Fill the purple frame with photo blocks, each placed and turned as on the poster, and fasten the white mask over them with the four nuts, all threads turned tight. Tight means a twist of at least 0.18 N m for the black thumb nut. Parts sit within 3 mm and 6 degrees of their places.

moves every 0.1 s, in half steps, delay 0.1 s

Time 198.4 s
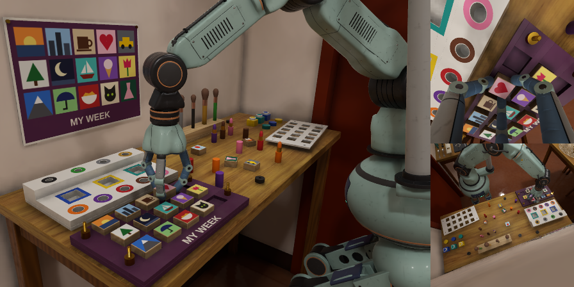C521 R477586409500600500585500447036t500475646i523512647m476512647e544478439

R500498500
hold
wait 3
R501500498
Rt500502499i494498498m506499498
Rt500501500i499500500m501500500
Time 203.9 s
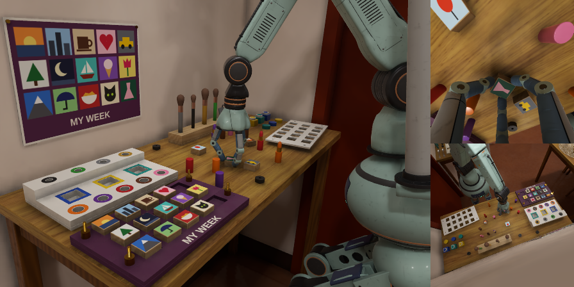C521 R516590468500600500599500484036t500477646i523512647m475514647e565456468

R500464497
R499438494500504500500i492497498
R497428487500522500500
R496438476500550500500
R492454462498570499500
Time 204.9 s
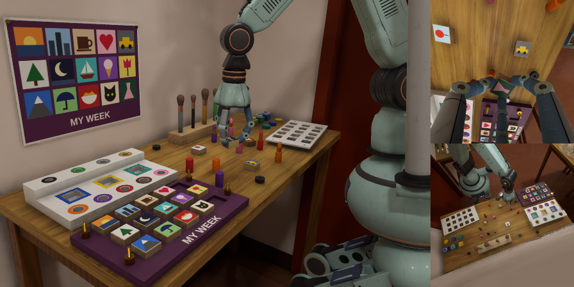C521 R514571453500600500553500415035t500477646i523512647m475514647e576449463

R491500451497578500500
R491500454497578500500
R490500455497578500500
R490500455500578500500
R491502454500578500500
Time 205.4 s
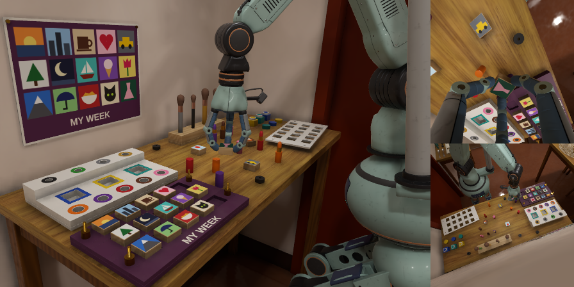C521 R511571440500600500481500402035t500477646i522513647m475514647e574450458

R491500454497576500500
R493500455497578500500
R493500455497578500500
R490500455498578499500
R490500453498578499500
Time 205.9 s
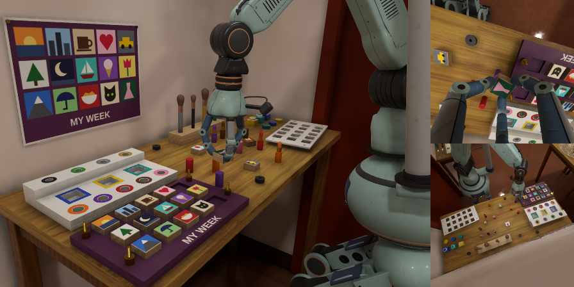C521 R509571427500600500420500440035t500477646i522513647m475514647e571452453

R491500451499578502500
R491502451499576502500
R490504450498578499500
R491512448498578499500
R490522453499576502500
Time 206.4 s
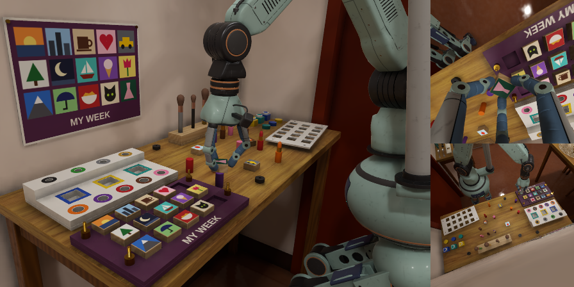C521 R507571414500600500401500511035t500477646i522513647m475514647e567455447

R492534460499572502500
R495544472498558499500
R497548485498532499500t500502499i491498497m510498496
R499540494499512502500
R501520498
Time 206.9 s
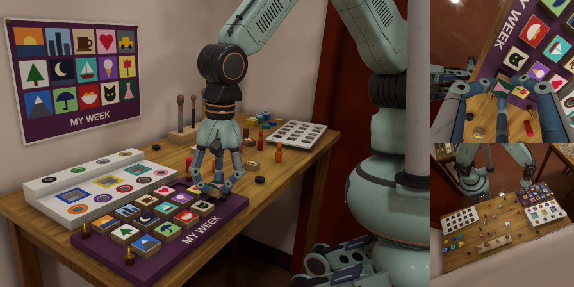C521 R505581406501600500417500556035t500477646i522513647m475514647e560461440

hold
hold
hold
R500502500500502500500
R500504500
R501508498500502500500
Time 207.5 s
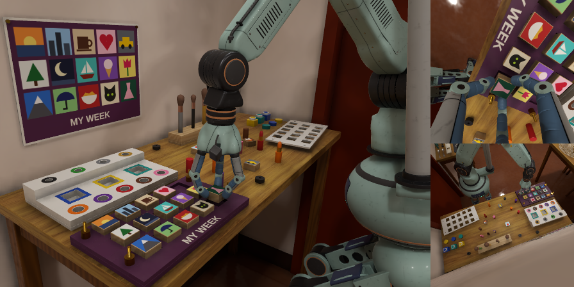C521 R505584405500600500418500558035t500477646i523513647m475514646e559462440

R500508500m509498497
R500508500
R500508500
hold
R500502500
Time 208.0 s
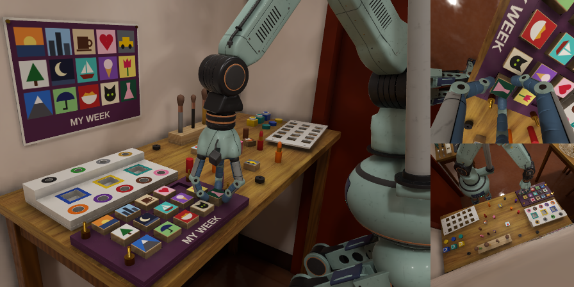C521 R506586405500600500419500558035t500477646i523513647m475514646e558463439

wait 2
Ri493499498m508498498
Rt500501499i497499499m503499499
Rt500499500i501500500m499500500
Rt500497500i503501500m497502500
Rt500495500i504503500m496503500
